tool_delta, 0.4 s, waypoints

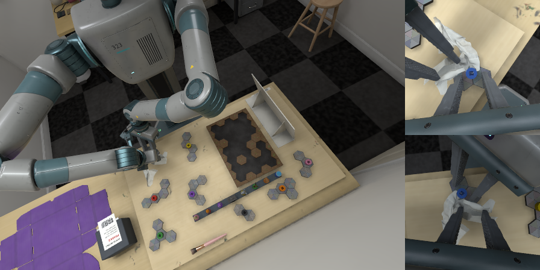R -345 804 227, -5 97 25, 98 0 19, 40. L -379 829 279, -13 94 -32, -93 0 36, 42. Base. Camera 1700, -13 91 38, 99 14 0

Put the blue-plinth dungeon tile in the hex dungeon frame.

R494508511 L499500504500499500500 B500500500
